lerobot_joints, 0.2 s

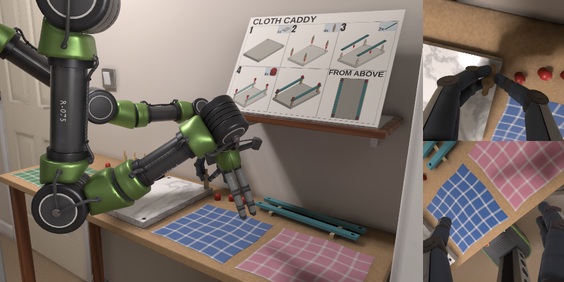R joints 50 -15 138 55 -106 98, 358 -371 172, 34 -6 -94, -61 -77 -17, 126, tips 0 -75 146, 12 74 147, -12 74 147. L joints -24 43 46 31 -75 115, 650 -78 65, -3 12 -99, 9 -99 -12, 4, tips 0 8 143, 12 -11 145, -12 -15 146. Torso joints 665. Base. Camera -331 -792 501, 79 56 -24, 58 -81 1
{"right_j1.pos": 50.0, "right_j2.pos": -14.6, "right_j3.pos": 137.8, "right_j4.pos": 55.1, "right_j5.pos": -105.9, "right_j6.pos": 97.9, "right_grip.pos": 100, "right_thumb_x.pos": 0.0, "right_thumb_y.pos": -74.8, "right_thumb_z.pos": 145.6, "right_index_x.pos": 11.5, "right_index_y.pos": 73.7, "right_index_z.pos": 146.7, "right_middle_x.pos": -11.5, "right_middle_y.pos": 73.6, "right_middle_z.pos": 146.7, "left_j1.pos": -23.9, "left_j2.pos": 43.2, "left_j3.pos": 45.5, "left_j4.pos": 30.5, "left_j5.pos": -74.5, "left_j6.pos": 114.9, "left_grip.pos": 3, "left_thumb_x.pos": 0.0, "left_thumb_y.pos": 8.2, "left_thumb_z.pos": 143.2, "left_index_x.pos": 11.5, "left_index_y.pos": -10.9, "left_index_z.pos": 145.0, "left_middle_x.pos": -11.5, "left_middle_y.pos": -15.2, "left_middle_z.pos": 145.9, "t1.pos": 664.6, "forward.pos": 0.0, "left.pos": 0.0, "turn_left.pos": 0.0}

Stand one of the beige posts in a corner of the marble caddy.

{"right_j1.pos": 49.9, "right_j2.pos": -14.5, "right_j3.pos": 137.8, "right_j4.pos": 55.0, "right_j5.pos": -105.9, "right_j6.pos": 98.1, "right_grip.pos": 100, "right_thumb_x.pos": 0.0, "right_thumb_y.pos": -74.8, "right_thumb_z.pos": 145.6, "right_index_x.pos": 11.5, "right_index_y.pos": 73.6, "right_index_z.pos": 146.8, "right_middle_x.pos": -11.5, "right_middle_y.pos": 73.6, "right_middle_z.pos": 146.8, "left_j1.pos": -23.9, "left_j2.pos": 43.1, "left_j3.pos": 44.9, "left_j4.pos": 30.6, "left_j5.pos": -74.1, "left_j6.pos": 114.6, "left_grip.pos": 0, "left_thumb_x.pos": 0.0, "left_thumb_y.pos": -13.8, "left_thumb_z.pos": 131.0, "left_index_x.pos": 11.5, "left_index_y.pos": 6.1, "left_index_z.pos": 137.1, "left_middle_x.pos": -11.5, "left_middle_y.pos": 6.0, "left_middle_z.pos": 137.5, "t1.pos": 664.0, "forward.pos": 0.1, "left.pos": -0.1, "turn_left.pos": 0.0}
